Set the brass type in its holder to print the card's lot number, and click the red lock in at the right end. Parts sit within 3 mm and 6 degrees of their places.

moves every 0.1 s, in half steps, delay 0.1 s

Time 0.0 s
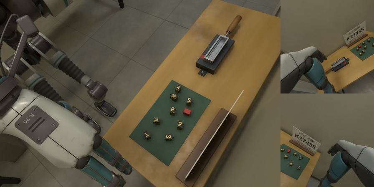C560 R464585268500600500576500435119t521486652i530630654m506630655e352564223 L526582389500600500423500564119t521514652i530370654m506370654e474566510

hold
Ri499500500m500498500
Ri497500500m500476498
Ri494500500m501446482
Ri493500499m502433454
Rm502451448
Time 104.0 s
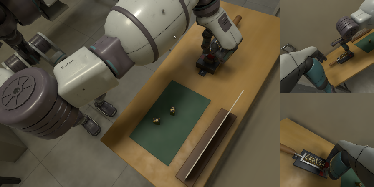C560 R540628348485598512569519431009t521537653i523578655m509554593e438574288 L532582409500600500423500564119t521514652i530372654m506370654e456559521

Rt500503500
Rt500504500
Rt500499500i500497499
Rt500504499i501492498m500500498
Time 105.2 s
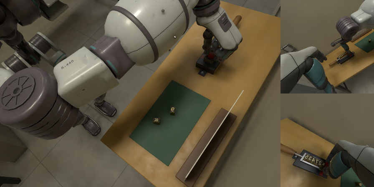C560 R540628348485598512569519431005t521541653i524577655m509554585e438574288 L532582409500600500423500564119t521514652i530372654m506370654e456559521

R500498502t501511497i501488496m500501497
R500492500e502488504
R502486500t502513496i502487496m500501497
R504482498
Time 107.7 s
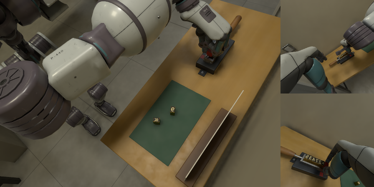C560 R538626349506600496568493427005t522541653i524576654m509556580e437568287 L532582409500600500423500564119t521514652i530372654m506370654e456559521

R502506498
R500506498
R500504500
hold
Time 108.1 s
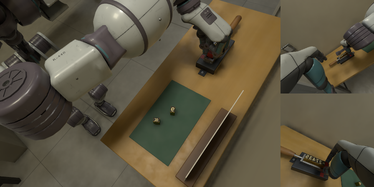C560 R539627349506600496568493427005t522541653i524576654m509556580e437569287 L532582409500600500423500564119t521514652i530372654m506370654e456559521

hold
hold
R500502500e500492502
R500504500
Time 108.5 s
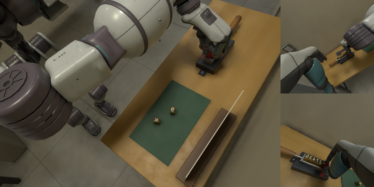C560 R539627349506600496568493427005t522541652i524576654m509556580e437569287 L532582409500600500423500564119t521514652i530372654m506370654e456559521

R500508500
R500508500
hold
R500508500
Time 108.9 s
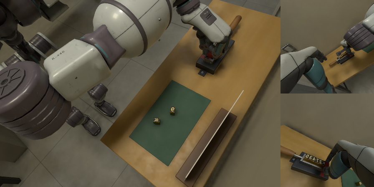C560 R539628349506600496568493427004t522541652i524576654m509556580e437568287 L532582409500600500423500564119t521514652i530372654m506370654e456560521

hold
hold
R500504500
R500502500
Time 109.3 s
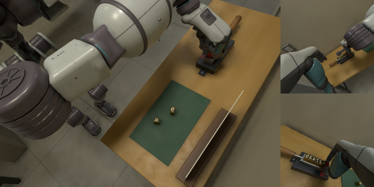C560 R539628349506600496568493427004t522542652i524576654m509556580e437568287 L532582409500600500423500564119t521514652i530372654m506370654e456560521

R500502502
R498502502
hold
R498504500
hold
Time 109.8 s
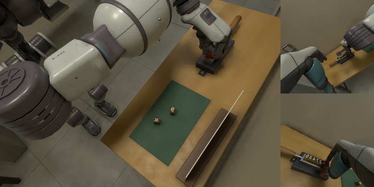C560 R538627349506600496568493427004t522542652i524576655m509556580e437568287 L532582409500600500423500564119t521514652i530372654m506370654e456560521

hold
hold
R500502502
R500500502
R498498502
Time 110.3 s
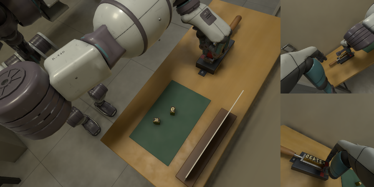C560 R539627349506600496568493427004t522542652i524576655m509556580e437568287 L532582409500600500423500564119t521514652i530372654m506370654e456560521

hold
hold
hold
Rt503512497m500500499
hold
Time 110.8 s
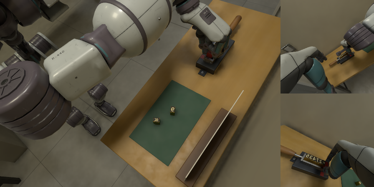C560 R538627349506600496568493427004t522542652i524576655m509556580e437568287 L532582409500600500423500564119t521514652i530372654m506370654e456560521

hold
R502502500
R502504500
R500506500
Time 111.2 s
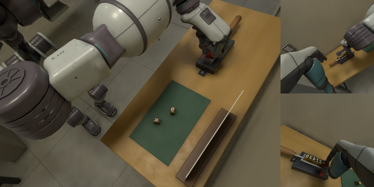C560 R538627349506600496568493427005t522541653i524576654m509556579e437568287 L532582409500600500423500564119t521514652i530372654m506370654e456560521

R500508500
hold
hold
R502510500500502500500t504524492i504476492m500500502
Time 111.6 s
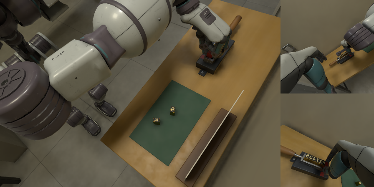C560 R538627349506600496568493427005t522541653i524576654m509556579e437569287 L532582409500600500423500564119t521514652i530372654m506370654e456560521

R502512500500504500500t506539483i507463483
R500518500t507544478i508457478m500500501
R502524500i508457477m500500499
R502528500i509456477
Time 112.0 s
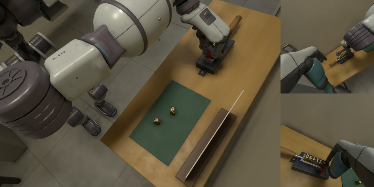C560 R538628349506600496567493426003t521543652i524576655m509556580e437569288 L532582409500600500423500564119t521514652i530372654m506370654e456560521

R502532498t506542479i509455476e502530496
R502536498e504542496
R502540498e506542500
Re504532500
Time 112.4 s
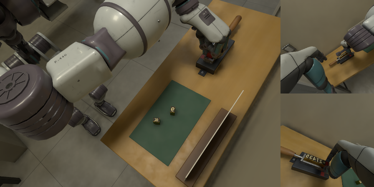C560 R538628349507600496567492426002t521544652i524577655m509556579e437572287 L532582409500600500423500564119t521514652i530372654m506370654e456559521

hold
hold
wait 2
R502530498
R502522498
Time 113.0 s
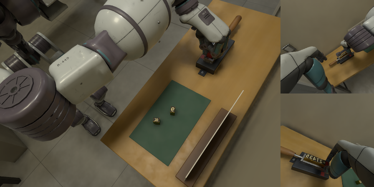C560 R538628349507600495567492426002t521544652i524577655m509556579e438574287 L531582409500600500423500564119t521514652i530372654m506370654e456559521

R504516498
R502510498
R502506498
R502506498
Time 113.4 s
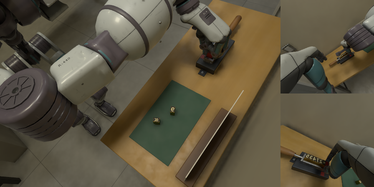C560 R538628349506600496567493426002t521544652i524577655m509556579e438574287 L532582409500600500423500564119t521514652i530372654m506370654e456559521

R502504498
hold
hold
hold
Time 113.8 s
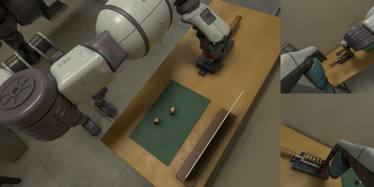C560 R538628349506600496567493426002t521544652i524576655m509556579e438574287 L532582409500600500423500564119t521514652i530372654m506370654e456559521

hold
R500502498
hold
R502500498
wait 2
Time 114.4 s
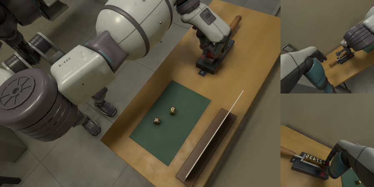C560 R538628349506600496567493426002t521544652i524576655m509556579e438574287 L532582409500600500423500564119t521514652i530372654m506370654e456559521

hold
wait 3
Rt506537483i507460481m500500499
R500502500t504526490i504471489
Rt501509497i501490497
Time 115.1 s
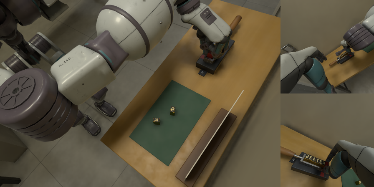C560 R539628349506600496567493426002t521544652i524577655m509556579e438574287 L532582409500600500423500564119t521514652i530372654m506370654e456559521

Rt500500499i501500500m500500501
Rt500500499i501500500m500500501
Rt501500500i501500500
Rt501500500i500500499
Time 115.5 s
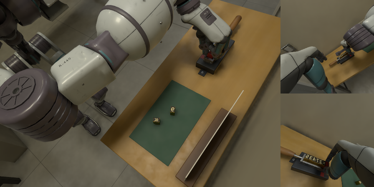C560 R539628349506600496567493426006t520541652i524579655m509556579e438574287 L532582409500600500423500564119t521514652i530372654m506370654e456559521

Rt500498500i499502499
Rt500493500i499505499m500499504
R500502500t501492501i499505500m500499508
Rt501495501i500502500m500498509
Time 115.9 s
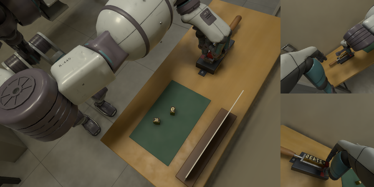C560 R538628349506600496567493426011t521537652i523582654m509555581e438574287 L532582409500600500423500564119t521514652i530372654m506370654e456559521

Ri500499500m500500508
Rm500500506
R500498500m500500503
Rm500500502
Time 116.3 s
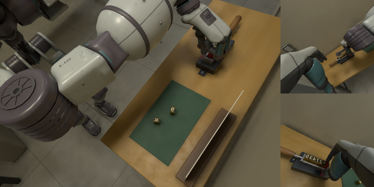C560 R538628349506600496567493426014t521534653i523583654m509554591e438574287 L532582409500600500423500564119t521514652i530372654m506370654e456559521

R500498500
R500490500
R500482500
R500476498502494504500
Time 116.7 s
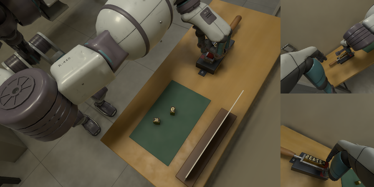C560 R538626349506600496567493426014t521534653i523583654m509554592e438574287 L532582409500600500423500564119t521514652i530372654m506370654e456559521

R502478498504490506500
R502484498504492504500e493488490
hold
hold
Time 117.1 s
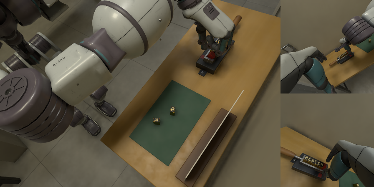C560 R538623349503600498570496429014t521534653i523582654m509554592e437572286 L532582409500600500423500564119t521514652i530372654m506370654e456559521

hold
hold
hold
R504510498504500506500
R508518498507500512500
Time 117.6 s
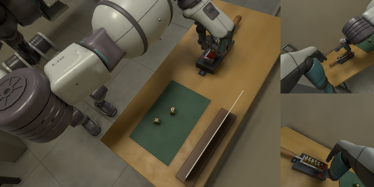C560 R538623349503600499571497429014t521534653i523582654m509554592e437571286 L532582409500600500423500564119t521514652i530372654m506370654e456560521

R508522498507500512500
R504520498506500508500
R500516500
R498510500
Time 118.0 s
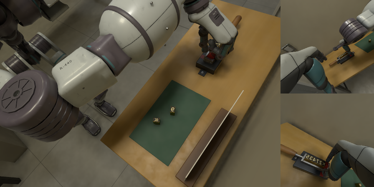C560 R539627349496600503571505429014t521534653i523583654m509554592e438575287 L533582409500600500423500564119t521514652i530372654m506370654e456560521

R498506502
R496504502i500498500
R494500504498500498500
R494498504496500496500i500497500
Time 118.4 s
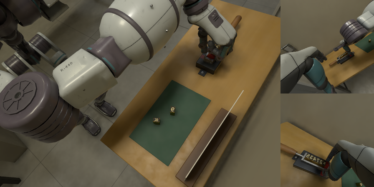C560 R539628349496600504571505429015t521534653i523584655m509554592e438576287 L532582409500600500423500564119t521514652i530372654m506370654e456560521

R492496506496500494500i500496500
R492498506496500494500
R494500504496500494500i500494500
R496500502496500494500i500498500
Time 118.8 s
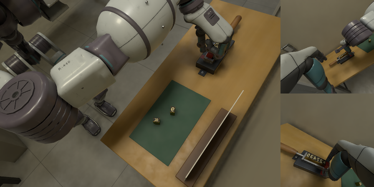C560 R538627350500600500571500429014t521534653i523582655m509554592e437575286 L532582409500600500423500564119t521514652i530372654m506370654e456560521

Ri500501500
R500498500
hold
hold
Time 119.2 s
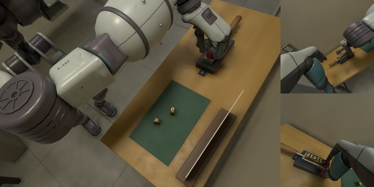C560 R538627350502600499571498429014t521534653i523581655m509554593e437574286 L532582409500600500423500564119t521514652i530372654m506370654e456560521

hold
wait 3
R500498500i500498500
Rt500501500i500497499
R502498500t501506499i501493498m500500499
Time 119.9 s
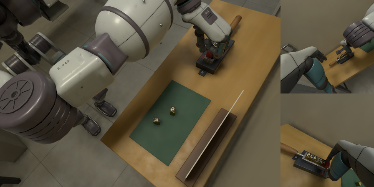C560 R538627350502600499571498429014t521534653i523581655m509554593e437574286 L532582409500600500423500564119t521514652i530372654m506370654e456560521

Rt500502500i500499500m499500500
Rt500502500i500497500
Rt500506499i501493499m500500497
Rt501511498i502488497m500500496
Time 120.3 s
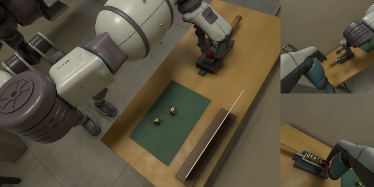C560 R538627350502600499571498429009t522537653i523578654m508554592e437574286 L532582409500600500423500564119t521514652i530372654m506370654e456560521

Rt501509498i502491498
R500500500t500509498i501490498m500500496
Ri501490497m500500496
Rt500510498i501488497m500500496
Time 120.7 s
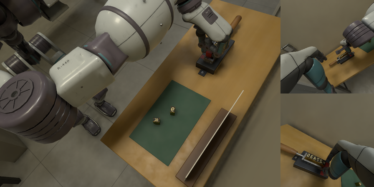C560 R538627350502600499571498429005t522539653i524575655m508554588e437574286 L532582409500600500423500564119t521514652i530372654m506370654e456560521

R500500500t501510497m500500496
hold
Rm500500496
hold
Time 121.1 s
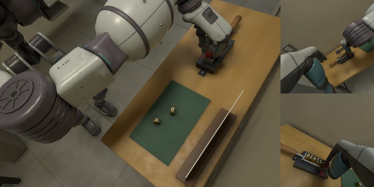C560 R538627350502600499571498429005t522540653i524575655m508554583e437574286 L532582409500600500423500564119t521514652i530372654m506370654e456560521

hold
R500494500i502488496m500501498
R500486500
R500478500e498478502
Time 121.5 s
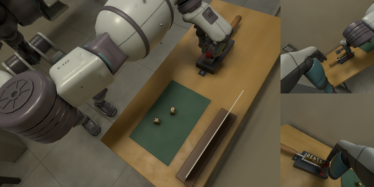C560 R538626350502600499571498429005t522540652i524575655m509554580e437574286 L532582409500600500423500564119t521514652i530372654m506370654e456560521

R500474500498502500500e498478504
R502472498498504496500e502482508
R502476498496506496500
R502482496
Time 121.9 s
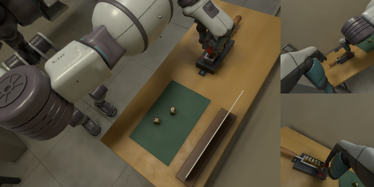C560 R538621350503600498570496428006t522539652i524574655m509555579e437571287 L532582409500600500423500564119t521514652i530372654m506370654e456560521

hold
R500500500
hold
hold
R502514500500500498500
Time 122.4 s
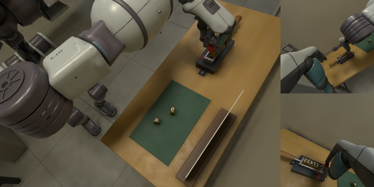C560 R539619349504600496568495427006t522539652i524574655m509555579e437569288 L532582409500600500423500564119t521514652i530372654m506370654e456560521

R502528500502500498500
R502530500
R502524500
R500518500
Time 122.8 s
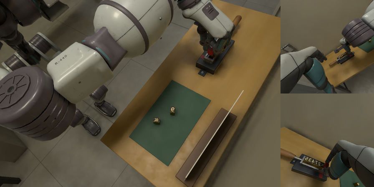C560 R539624349505600497568495427006t522539652i524574655m509555579e437572287 L532582409500600500423500564119t521514652i530372654m506370654e456560521

R500514500
R500508500
R500508500
R500506500
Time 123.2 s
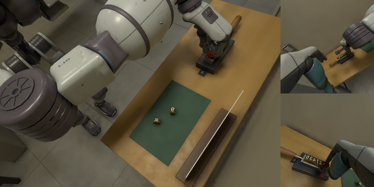C560 R539627349505600497568495427006t522539652i524574655m509555579e437574287 L532582409500600500423500564119t521514652i530372654m506370654e456560521

R500506500
R500506500
Re500492502
Rt502511497m500501500
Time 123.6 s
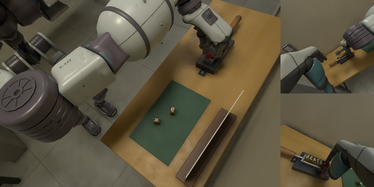C560 R539628349505600497568494427006t521539652i524574655m509555579e438575287 L532582409500600500423500564119t521514652i530372654m506370654e456560521

Rt502512497i502487496
hold
hold
Rt501506499i501493498
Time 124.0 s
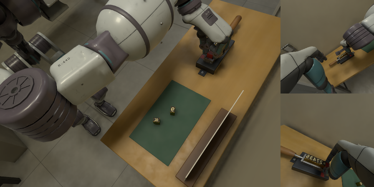C560 R539628349505600497568494427006t521539652i524575655m509556579e437573287 L532582409500600500423500564119t521514652i530372654m506370654e456559521

Rt500499500i500501500
hold
Rt500499500
Rt500499500i500500499
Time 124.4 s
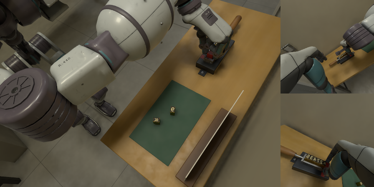C560 R539628349505600497568494427008t521538653i524577655m509556579e437573287 L532582409500600500423500564119t521514652i530372654m506370654e456559521

Rt500499500i500501500
Rt500497500i499503500
Ri499503500
Rm500499501
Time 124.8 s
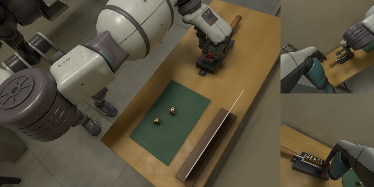C560 R539628349505600497568495427011t521536653i523578655m509556579e437573287 L532582409500600500423500564119t521514652i530372654m506370654e456559521

Ri500502500m500498505
Ri500502500m500496507
Rm500499509
Rm500500505
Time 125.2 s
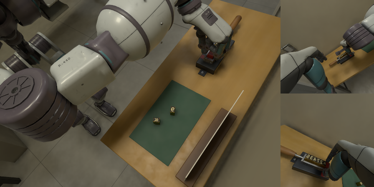C560 R539628349505600497568495427012t521535653i523581655m509553584e437573287 L532582409500600500423500564119t521514652i530372654m506370654e456559521

R500498500m500501503
R500494500m500500503
R500484500m500500503
R500478500m500500503
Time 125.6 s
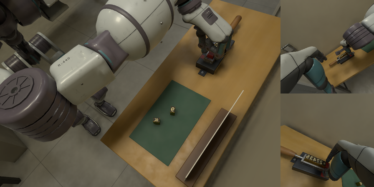C560 R539627349505600497568495427013t521535653i523582655m509553590e437573287 L532582409500600500423500564119t521514652i530372654m506370654e456559521

R498478498m500501502
R498486498m500501502
hold
R500498500
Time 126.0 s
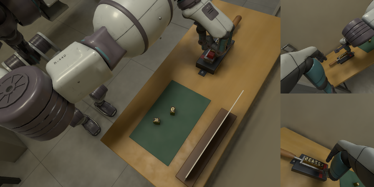C560 R539623349505600497568495427013t521535653i523582655m509554592e437571287 L532582409500600500423500564119t521514652i530372654m506370654e456559521

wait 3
Rt501502500i500497500
Rt500504500i500496500
Ri500496500
Ri500496500
